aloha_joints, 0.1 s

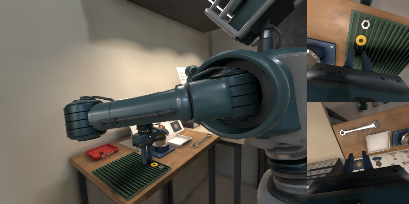R joints 103 57 -90 113 101 -98 56, 408 -242 1070, 0 -1 -100, -1 100 -1, 26. L joints 81 42 -95 112 80 -83 73, 405 143 904, 0 -1 -100, -2 100 -1, 21. Torso joints 416. Base. Camera -59 558 1227, 70 -71 -13, -72 -70 -6
[1.417, 0.726, -1.650, 1.958, 1.396, -1.442, 1.266, 0.19, 1.802, 0.995, -1.564, 1.975, 1.765, -1.717, 0.979, 0.24, 0.416, 0.000, 0.000, 0.000]

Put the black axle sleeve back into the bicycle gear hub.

[1.429, 0.728, -1.641, 1.964, 1.410, -1.455, 1.267, 0.10, 1.803, 0.995, -1.564, 1.975, 1.765, -1.717, 0.979, 0.24, 0.417, 0.000, 0.000, 0.000]
